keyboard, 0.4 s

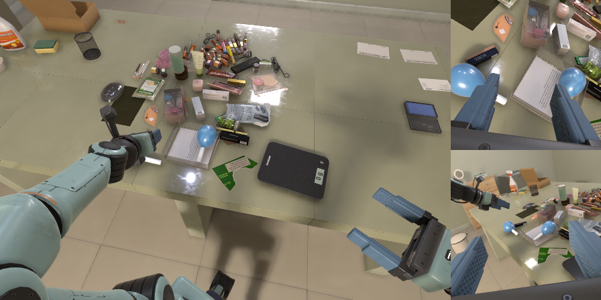R 255 424 143, -72 7 69, 69 7 72, 94. L -219 541 403, 1 65 76, 99 -14 11, 60. Camera 750, 0 83 55, 100 0 0

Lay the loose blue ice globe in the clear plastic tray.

L> a2 f17 w3 k1 q9 j2
